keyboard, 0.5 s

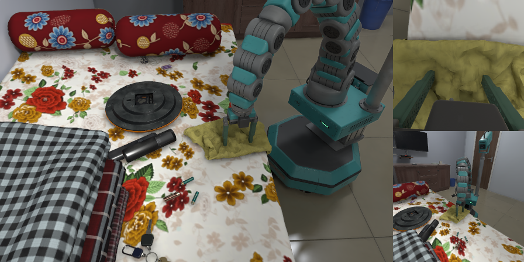R 135 757 720, 0 100 0, -99 0 -17, 78. Camera 771, -1 70 71, 100 1 0

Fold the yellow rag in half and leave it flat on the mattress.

> a1 s4 e19
